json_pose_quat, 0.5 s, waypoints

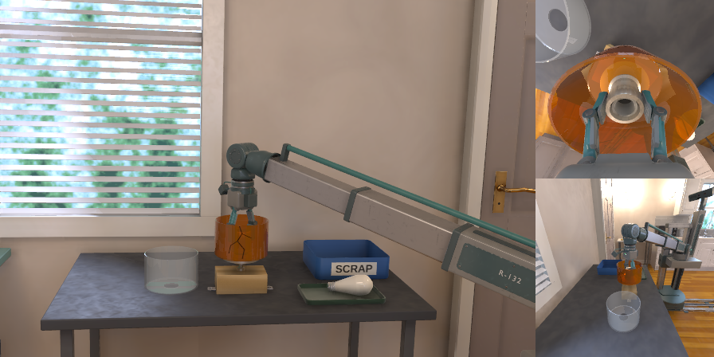R 701 -633 152, 0 0 -100, -84 -54 0, 52. Base. Camera 873 1011 561, -14 -98 -15, -99 14 3
{"arm": {"position": [0.701, -0.633, 0.152], "rotation": [0.001, 0.876, -0.482, -0.002], "gripper": 0.052}, "base": [0.000, 0.000, 0.000]}

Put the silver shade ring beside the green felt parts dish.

{"arm": {"position": [0.700, -0.634, 0.155], "rotation": [0.001, 0.878, -0.478, -0.002], "gripper": 0.063}}
